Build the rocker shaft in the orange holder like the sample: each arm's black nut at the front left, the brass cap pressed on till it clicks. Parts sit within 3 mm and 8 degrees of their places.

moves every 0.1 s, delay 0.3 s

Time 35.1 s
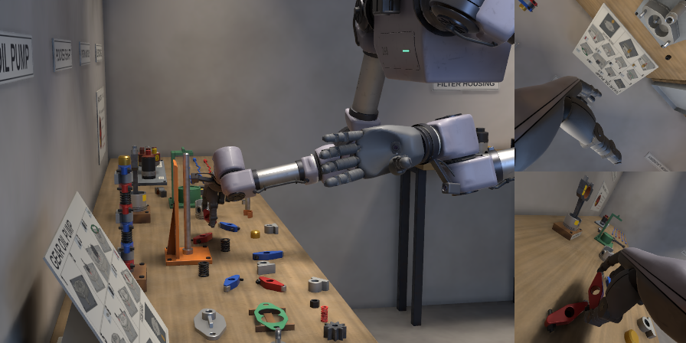C509 R472608738495597524476476594049t514503624i524591626m505544563r488542556l472539551e562558698 L540541519463496407591478465096t515512623i526395624m505394625r484394622l460398603e658524550

R524508480503491471500
R522508480503493472500
R518507481502494475500
R515507483501495478500
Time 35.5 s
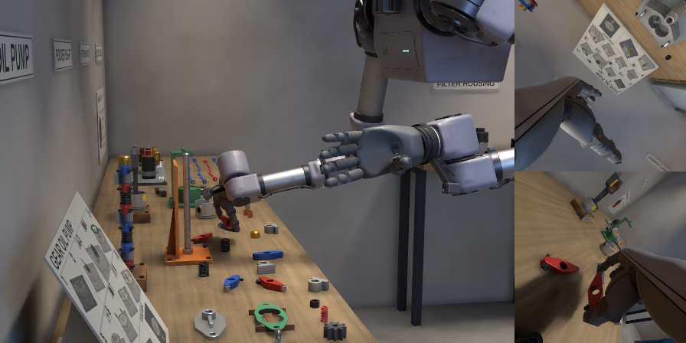C509 R485611731529590532454484587050t515503624i524591626m505545563r488543555l472540551e563560691 L540541519463496407591478465096t515512623i526395624m505394625r484394622l460398603e658524550

R511505489501497484500
R506502493501498490500
R503501497
hold
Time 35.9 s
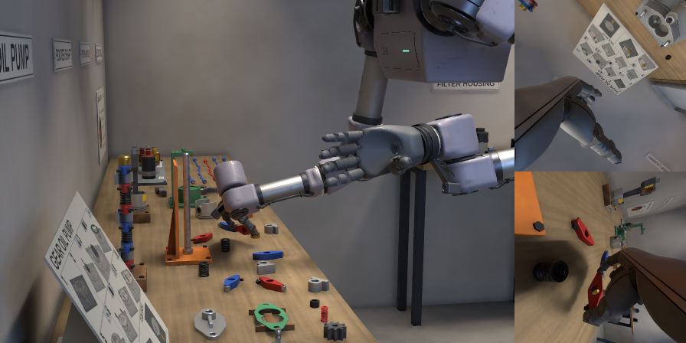C509 R493613724554576537444498583050t515503624i524591626m505545563r488543555l472540551e560561684 L540541519463496407591478465096t515512623i526395624m505394625r484394622l460398603e658524550

Rt501518500
hold
hold
hold
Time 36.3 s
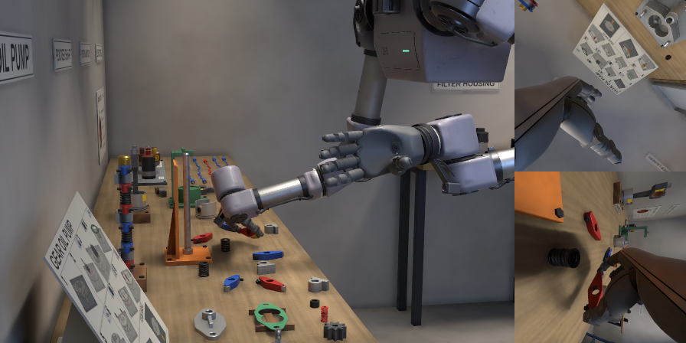C509 R495613723559570539443502582050t515503624i524591626m505545563r488543555l472540551e559561682 L540541519463496407591478465096t515512623i526395624m505394625r484394622l460398603e658524550

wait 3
R500505499499500498500
R500511499499500497500
R500513498500500497500
R500511498500500498500t502514500i499487500
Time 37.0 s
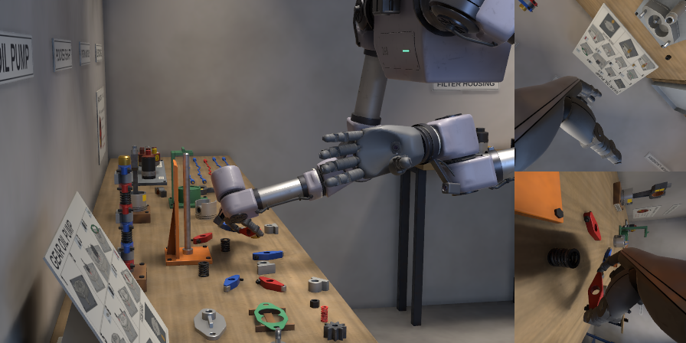C509 R494613723559570539443502582050t515503624i524591626m505545563r488543555l472540551e559561682 L540541519463496407591478465096t515512623i526395624m505394625r484394622l460398603e658524550

R500506499t501505500i500496500
Rt500499500i500501500
hold
Ri500502500
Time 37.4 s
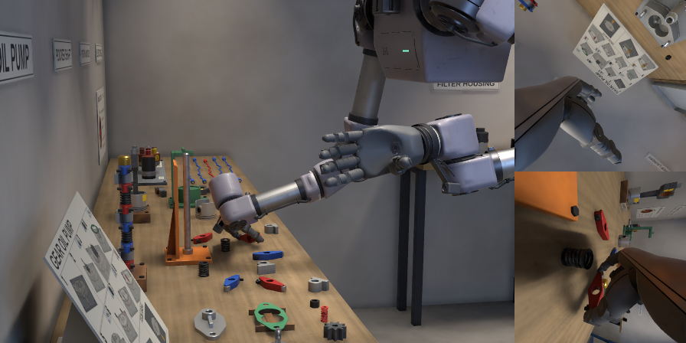C509 R495618722562568539443505582050t515502624i524590626m505545563r488543555l472540551e556561681 L540541519463496407591478465096t515512623i526395624m505394625r484394622l460398603e658524550

Rt500501500
Rt500499500i500505500
Rt500494500i501510500m500499503r500499503l500499502
Rt500493500i501512499m500500506r500497506l501498505
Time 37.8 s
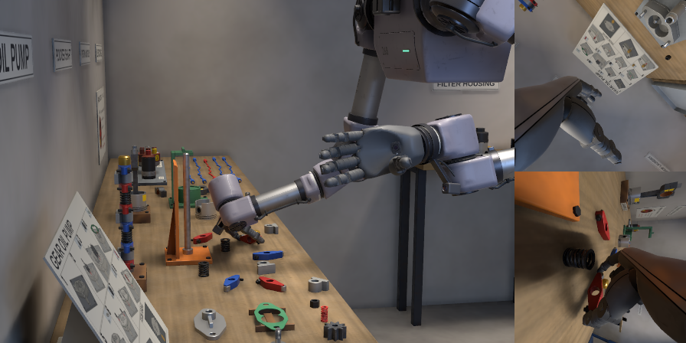C509 R495618722562568539443505582053t515500624i524591626m505545563r488543555l472540551e557561681 L540541519463496407591478465096t515512623i526395624m505394625r484394622l460398603e658524550

Rt500496500i501512498m500500506r500497506l501498506
Ri501508498m500500506r500498506l500499505
Rm500499505r500500505l500500503
Rm500499504l500500502
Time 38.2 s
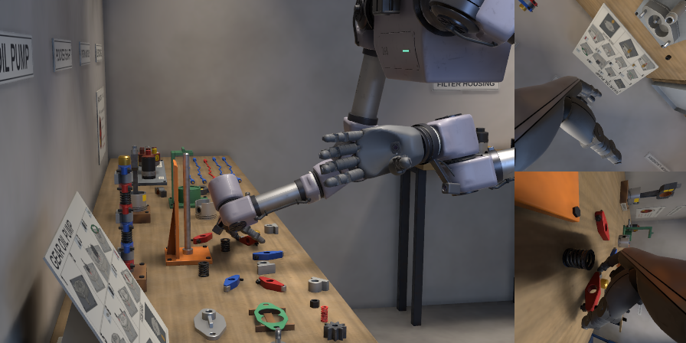C509 R494618722562568539443504582062t514494624i525597627m505544566r488542558l473539553e557561681 L540541519463496407591478465096t515512623i526395624m505394625r484394622l460398603e658524550

Ri500501499
Ri500499500
R500500500
R500493500i500498500
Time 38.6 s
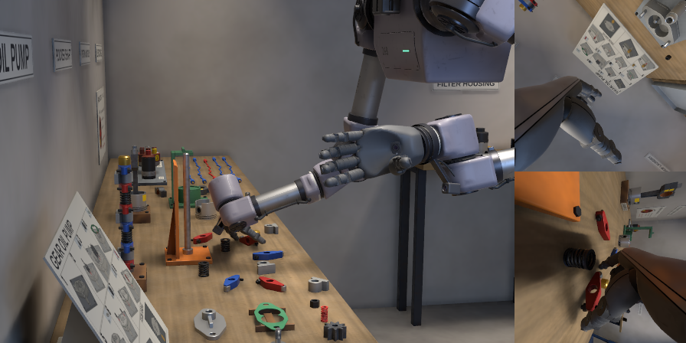C509 R495618722562568539443505582065t514493624i526604625m505544573r489540565l473538559e557561681 L540541519463496407591478465096t515512623i526395624m505394625r484394622l460398603e658524550

R500483501t501503500i500495501
R498472503500502502500t500506500i499492501
R496466504501503505500t500509500i499490501
R495468505501506511500t500510500i499489500
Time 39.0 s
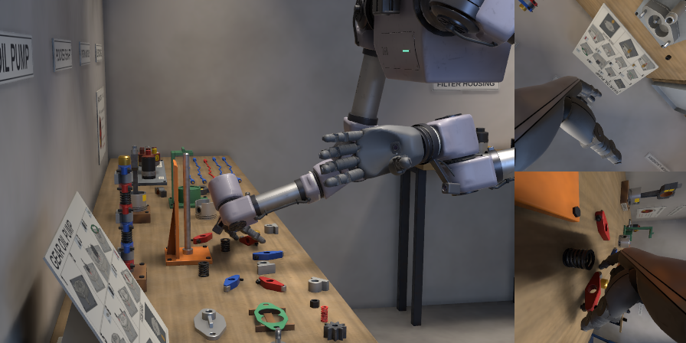C509 R494616722562568539443505582064t514494624i526602625m505544574r489540566l473538559e557561681 L540541519463496407591478465096t515512623i526395624m505394625r484394622l460398603e658524550

R496477505500509517500t500511500i499490500
R498492503500509519500t500511500i499490500
R501505502500507517500t500511500i499490500
R502513501500505512500t500511500i499489500
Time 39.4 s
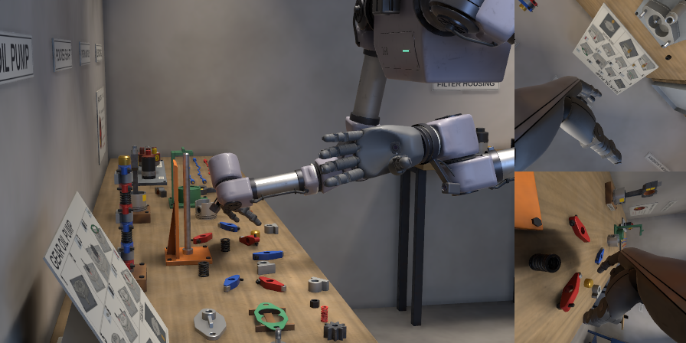C509 R493604724556575535448498586047t515504624i524590626m505544574r489540566l473538559e560561685 L540541519463496407591478465096t515512623i526395624m505394625r484394622l460398603e658524550

R502514501501503507500t500509500i499489500
R501509500501502504500t500507500i499489500
R501504500t500507500i499489500
Rt500509500i499492500
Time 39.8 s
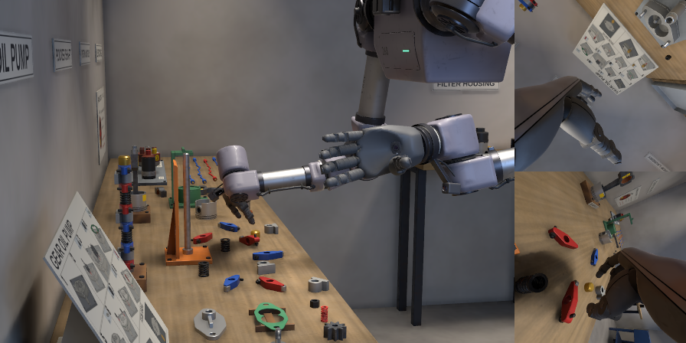C509 R492605724542585531458489590030t515516624i523578626m505544574r489540566l473538559e564561687 L540541519463496407591478465096t515512623i526395624m505394625r484394622l460398603e658524550

Rt500509500i499494500
Rt501501499i500496499
Rt501505498i499490497m500500499r500500499l500500499
Rt500501500i500499500m500500501r500499500l500500501
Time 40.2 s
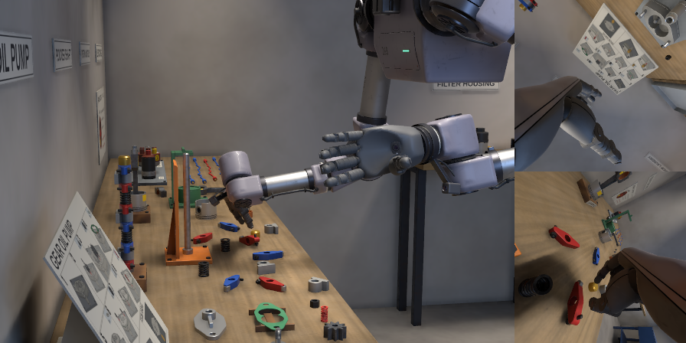C509 R492608724540587531460486591014t515526624i522565626m505544574r489540566l473538559e565561686 L540541519463496407591478465096t515512623i526395624m505394625r484394622l460398603e658524550

Rt500501500i500499500m500500501l500500501
Rt500506499i499495498m500500498r500500499l500500499
Rt499499501i500502501m500499500r500500501l500499500
R500501500t499499501i500502501m500500501r500500501
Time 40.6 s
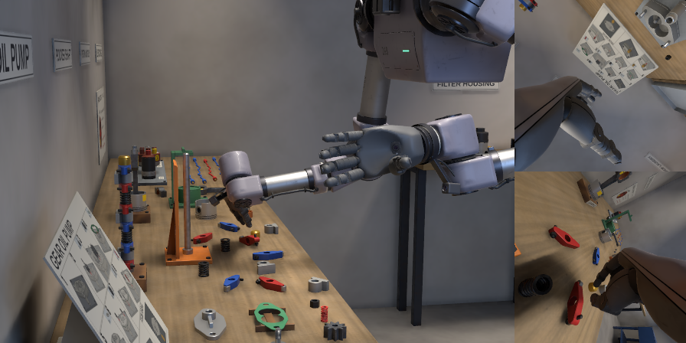C509 R492608724540587531460486591004t516531623i521557624m505544574r489540565l473538559e565561686 L540541519463496407591478465096t515512623i526395624m505394625r484394622l460398603e658524550

R499507498t501504499i500497499m500500499r500500499l500500499
R499514497501499500500t500501500i500502500m500501500r500501500l500501500
R499514498
R499511498m500500501r500500501l500500501
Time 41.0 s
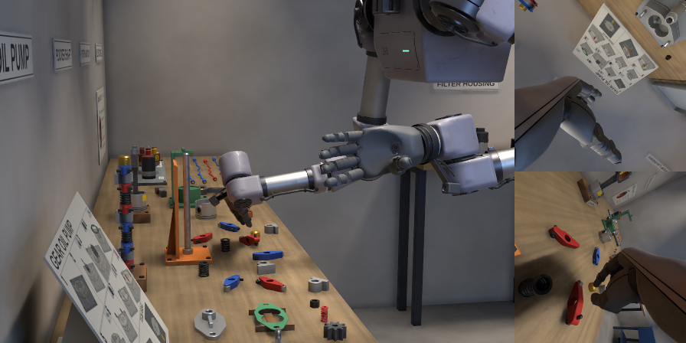C509 R492608724540587531460486591004t515532624i521559625m505543574r489540566l473537559e564561686 L540541519463496407591478465096t515512623i526395624m505394625r484394622l460398603e658524550

R497506498
R495503496
R493503494t503498501
R492503494
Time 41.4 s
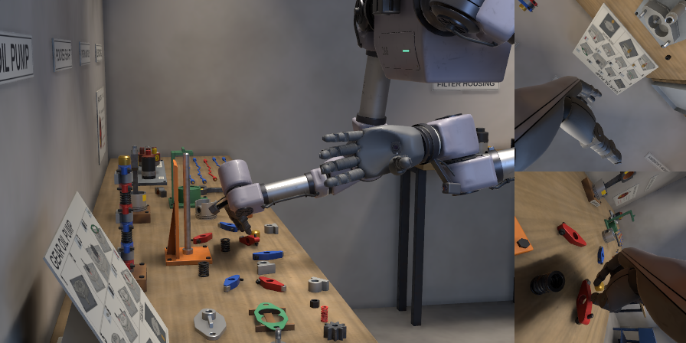C509 R492613723540586532459486590004t513534624i522560625m505544574r489540566l473538559e563561684 L540541519463496407591478465096t515512623i526395624m505394625r484394622l460398603e658524550

R493503494t505498501
R496501496t505498501
R499490498
R499480499t500499500
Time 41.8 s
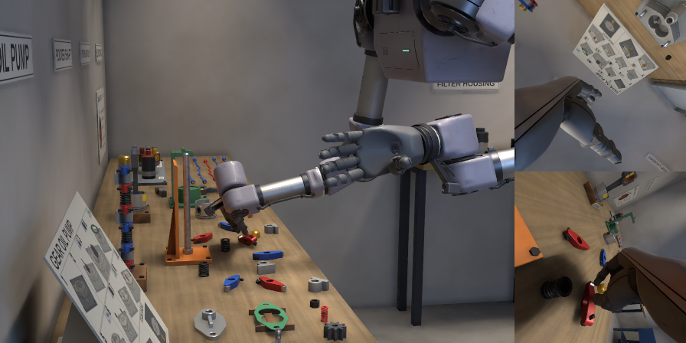C509 R489613722539586532459486590004t513533624i522561625m505544574r489540566l473538560e561561682 L540541519463496407591478465096t515512623i526395624m505394625r484394622l460398603e658524550

R499478500t498501499
R500482500
R501489500t499501500
hold
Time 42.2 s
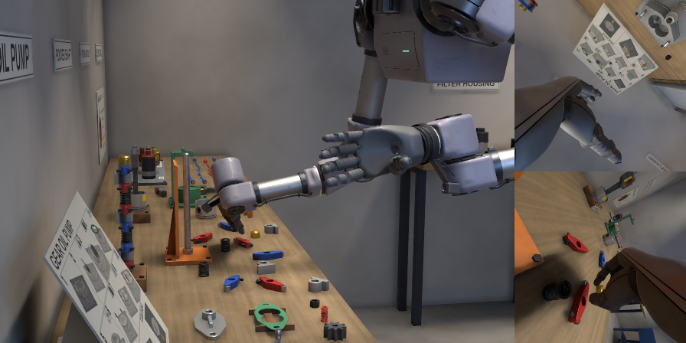C509 R488610720539586532459486590006t517531625i522561625m505544574r489540566l473538560e560561682 L540541519463496407591478465096t515512623i526395624m505394625r484394622l460398603e658524550

hold
hold
hold
hold
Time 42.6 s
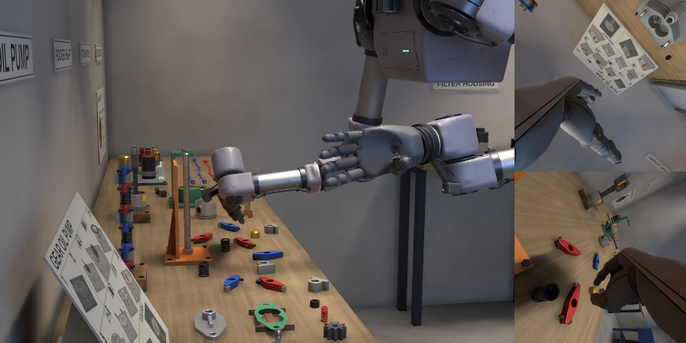C509 R488605720539586532459486590005t515532625i522561625m505544574r489540566l473538560e561561683 L540541519463496407591478465096t515512623i526395624m505394625r484394622l460398603e658524550

hold
R501501501498499504500t500496500i501504501 L494494499500500503500
R502503501495498509500t500492500i501507501 L488488498499500506500
R504505503491497515500t500490500i501510500 L482482497498499509500
R506506503488496519500t500489500i501511500 L479480497498499511500
R507506503487495522500t500489500i501511500 L482483498499500509500
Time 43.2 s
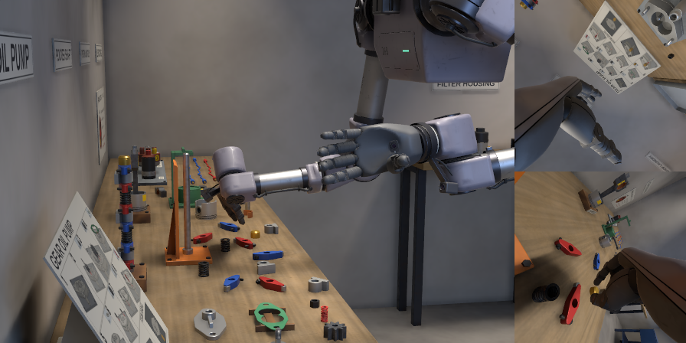C509 R488605720534589529459486590010t515529625i522564626m505544574r489540566l473538560e564561684 L537538518463494407592482465096t515512623i526395624m505394625r484394622l460398603e656526549

R508506503486495523500t500489500i501511500 L488488498500501506500
R509506503484495523500t500488500i501511500 L494493499
R508506503483494523500t500488500i501511500 L498497501500500501500
R507505503483494523500t500488500i501511500
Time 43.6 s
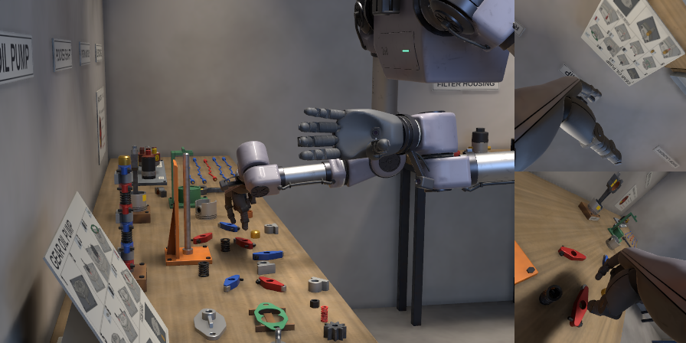C509 R489608721503599513456490589030t515515625i523578626m505544574r489540566l473538560e581558695 L530531517465488407594493465096t515512623i526395624m505394625r484394622l460398603e649534549

R508504503482494522500t500489500i501511500
R507503502482495519500t500490500i501510500
R505502503484495516500 L500501500
R503501502487496511500
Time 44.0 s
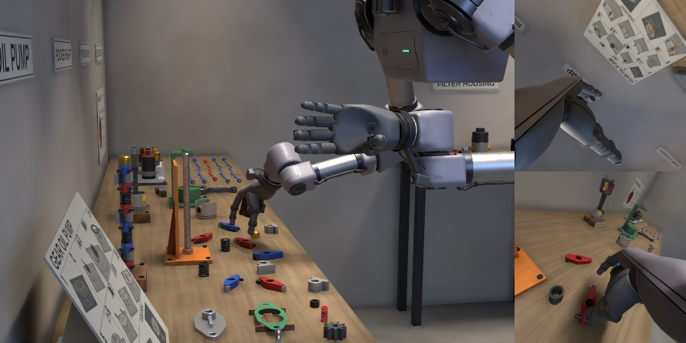C509 R491610721475596491452496588050t515502625i524591626m505544574r489540566l473538560e594551707 L530530517465488407594494465096t515512623i526395624m505394625r484394622l460398603e648535549

R503501501491497507500
hold
hold
hold
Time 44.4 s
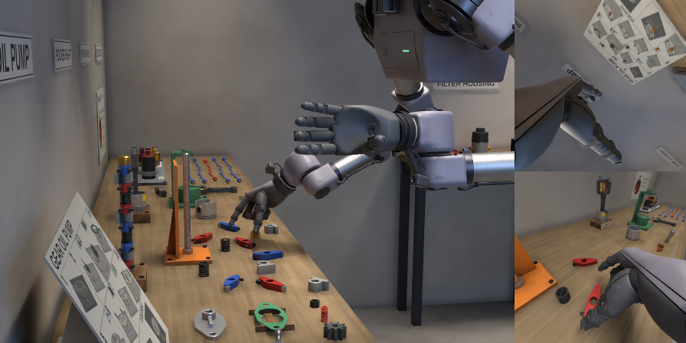C509 R492610721457584468446504584062t515494625i525599626m505544574r489540566l473538560e602539722 L530530517465488407594494465096t515512623i526395624m505394625r484394622l460398603e648535549

R500500501
hold
hold
hold
hold
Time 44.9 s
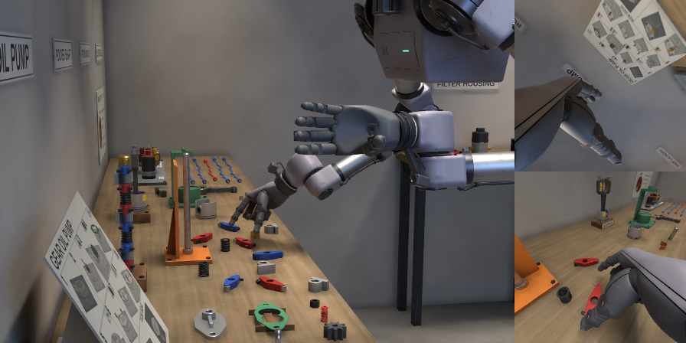C509 R493610721457584467446505584062t515494625i525599626m505544574r489540566l473538560e602539722 L530530517465488407594494465096t515512623i526395624m505394625r484394622l460398603e648535549

hold
R500508499499500500500
R500515499
R500518498
R500517499
R500515500
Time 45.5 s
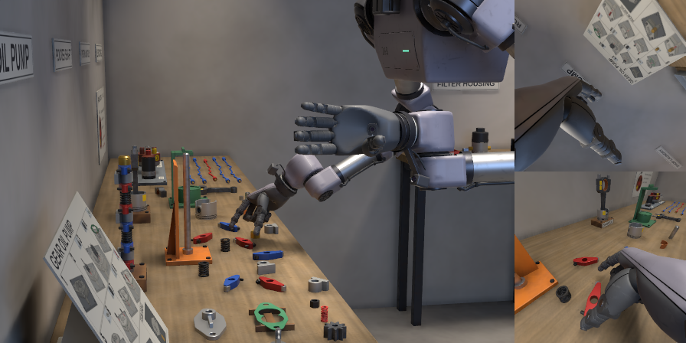C509 R493614721457584467446505584062t515494625i525599626m505544574r489540566l473538560e602540720 L530530517465488407594494465096t515512623i526395624m505394625r484394622l460398603e648535549

R500512500i500499500
Rt500504500i500496500
R500502500t500507500i499493500
Rt500510500i499491500
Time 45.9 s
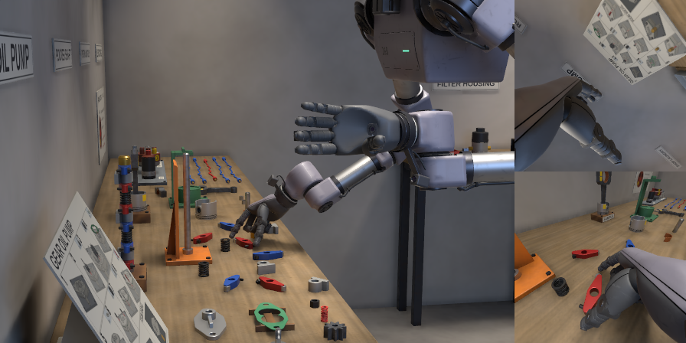C509 R493620721457584467446505584062t515494625i525599626m505544574r489540566l473538560e600544716 L530530517465488407594494465096t515512623i526395624m505394625r484394622l460398603e648535549

Ri500494500
Rt500502500i500497500r500500499
Rt500509501i499490501m500500497r500500497l500500498
Rt501515501i499484501
Rm500500497r500500497l500500497
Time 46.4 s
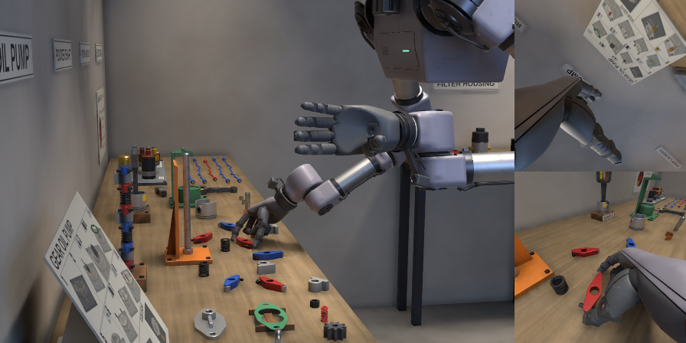C509 R493620721457584467446505584052t515501625i525592626m505544574r489540566l473538560e600544716 L530530517465488407594494465096t515512623i526395624m505394625r484394622l460398603e648535549

Rt502517500i499483499m500500497r500500497
Rm500500497l500500498
Rm500500497r500500497l500500498
Ri499484500m500500497l500500498
Rm500500497r500501497l500500498
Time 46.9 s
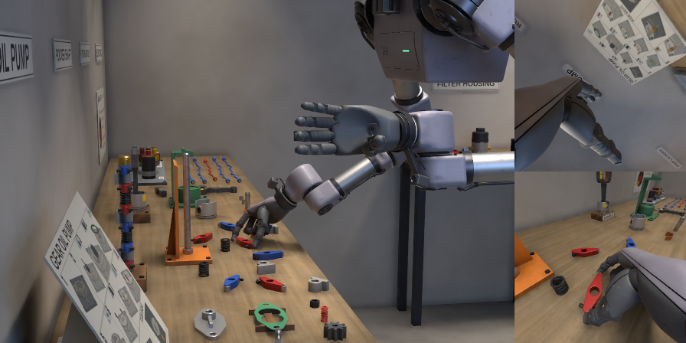C509 R493620721457584467446505584050t514501625i524590626m505544569r489540561l473538556e600544716 L530530517465488407594494465096t515512623i526395624m505394625r484394622l460398603e648535549

hold
Rm500500497r500501498l500501498
R500499501
hold
Rm500501499r500501499l500501499
hold
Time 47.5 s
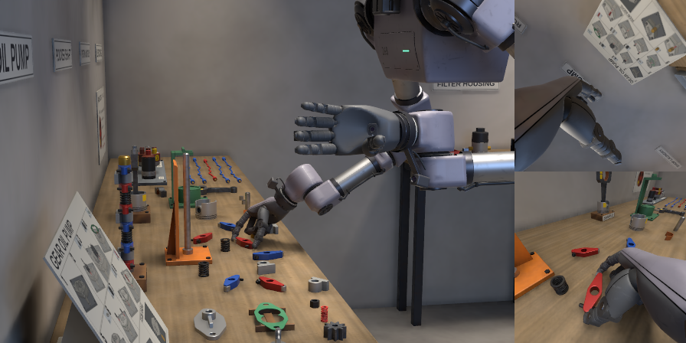C509 R493620721457584467446505584050t514502625i524590626m505544564r488541557l473538552e600544716 L530530517465488407594494465096t515512623i526395624m505394625r484394622l460398603e648535549

hold
R500490500
R500479500
R499466499
R496458496500501500500 L500500500
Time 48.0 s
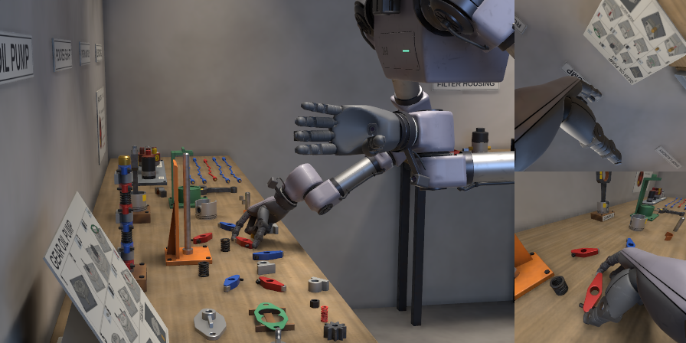C509 R493620721457584467446505584051t514502625i524590626m505545563r488542556l472539552e600544716 L530530517465488407594494465096t515512623i526395624m505394625r484394622l460398603e648535549

R488452487501504500500
R480452479502508501500t503517501r500501500l500501499
R476451473502510501500
R475450472502511501500
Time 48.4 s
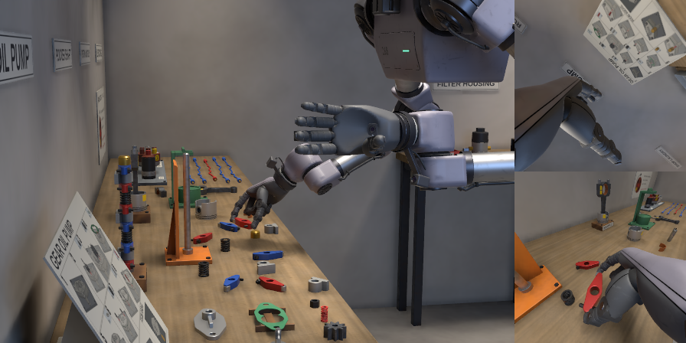C509 R491602719456584468448505585051t514502625i524590626m505545563r488542556l472539552e602537724 L530531517465488407594494465096t515512623i526395624m505394625r484394622l460398603e648535549

R476450473501510501500
R477451474500510500500
R477450476500509500500
R476448476499509500500
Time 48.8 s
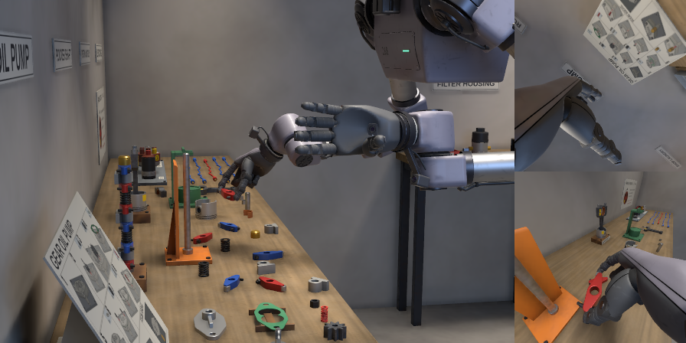C509 R482584709451584477460502591051t515502625i524590626m505545563r488543556l472540551e597546715 L530530517465488407594494465096t515512623i526395624m505394625r484394622l460398603e648535549

R479452478498508499500
R483461482498506499500
R487470487499505500500
R492481492499503500500
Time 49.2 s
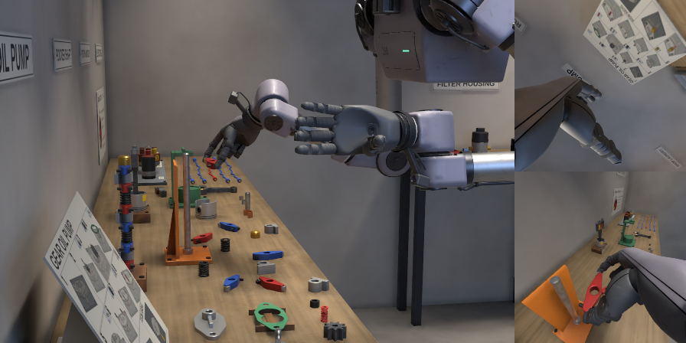C509 R471560698449584482473504596051t515502625i524590626m505545563r488543556l472540551e574561686 L529530517465488407594494465096t515512623i526395624m505394625r484394622l460398603e648535549

R496491496
hold
hold
hold
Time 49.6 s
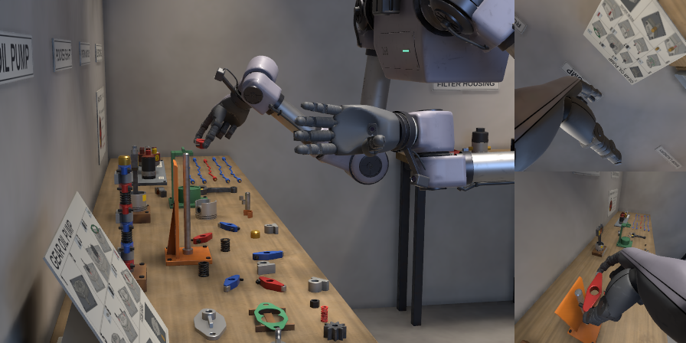C509 R468551694448584483478505597051t515502625i524590626m505545563r488543556l472540551e562562676 L529530517465488407594494465096t515512623i526395624m505394625r484394622l460398603e648535549

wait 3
R491502499
R483504497501501500500
R480504496
R483504496
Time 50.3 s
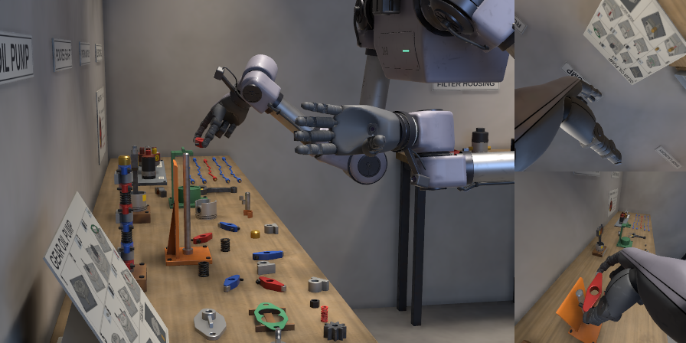C509 R467551694448584483478505597051t515502625i524590626m505545563r488543556l472540551e561562675 L530530517465488407594494465096t515512623i526395624m505394625r484394622l460398603e648535549

R489505498
R494506499
R498509499
R499513500
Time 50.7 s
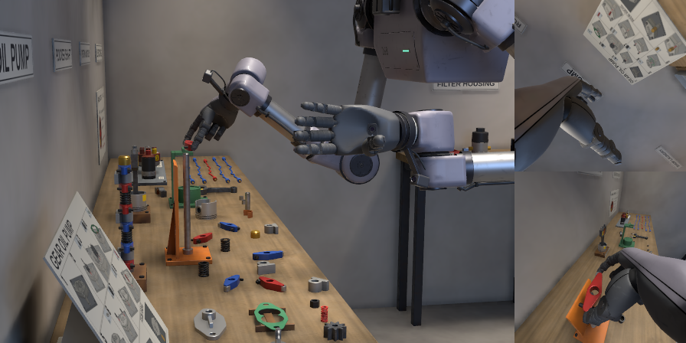C509 R460553693448584485478505598051t515502625i524590626m505545563r488543556l472540551e556561673 L530530517465488407594494465096t515512623i526395624m505394625r484394622l460398603e648535549

R500519500
R501525500
R501536500
R500544500
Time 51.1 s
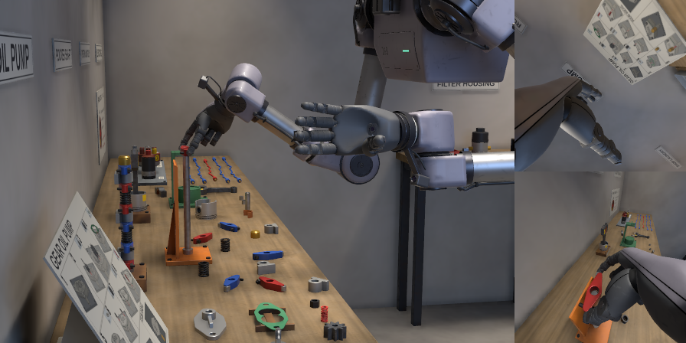C509 R459558693448584485478505598051t515502625i524590626m505545563r488543556l472540551e558561673 L530530517465488407594494465096t515512623i526395624m505394625r484394622l460398603e648535549

R500548501
R501549500
R501550500
R501550500
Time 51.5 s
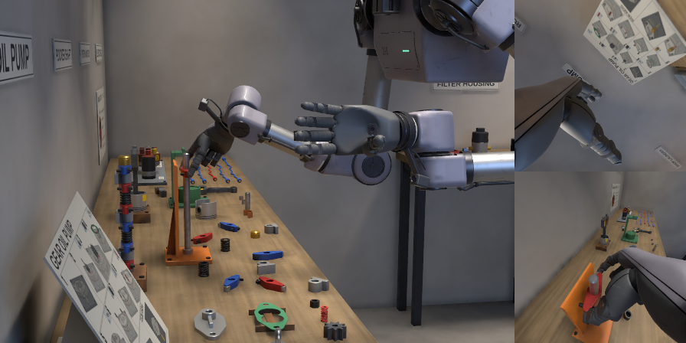C509 R459571693448584485478504598051t515502625i524590626m505545563r488543556l472540551e565562674 L530530517465488407594494465096t515512623i526395624m505394625r484394622l460398603e648535549

R500549500
R500547500
R501542500
R501533500
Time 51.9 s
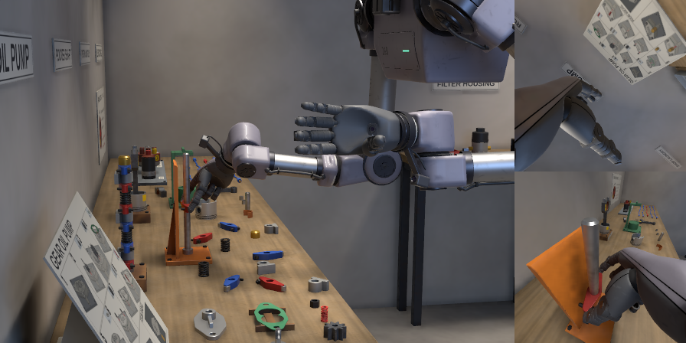C509 R459593693448584485478505598051t515502625i524590626m505545563r488543556l472540551e570562675 L530530517465488407594494465096t515512623i526395624m505394625r484394622l460398603e648535549

R500524500
R500515500t501512500i499487500
R501507500t500504500i499496500
Rt500499500i500501500
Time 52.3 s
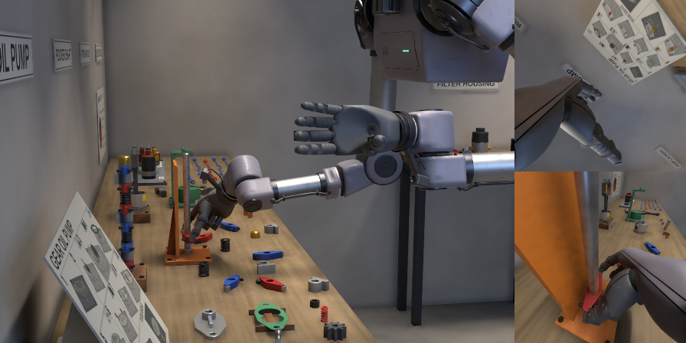C509 R459610693448584485478504598051t516502625i524591626m505545563r488543556l472540551e571562675 L529530517465488407594494465096t515512623i526395624m505394625r484394622l460398603e648535549

hold
Rt500499500i500501500
R500500500
Rt500497500i500503500
